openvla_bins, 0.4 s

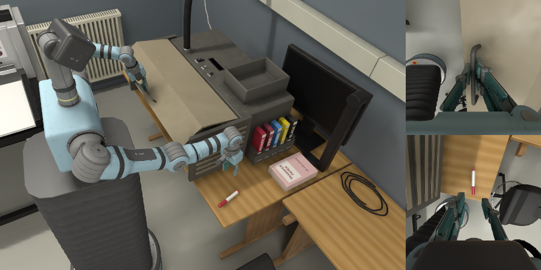R 122 146 1419, 5 61 79, 67 56 -48, 36. L -301 -240 1690, 21 55 81, 84 -52 14, 9. Camera 2112, 5 -68 -73

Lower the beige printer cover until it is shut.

128 128 128 128 128 128 76 137 165 177 141 145 113 1
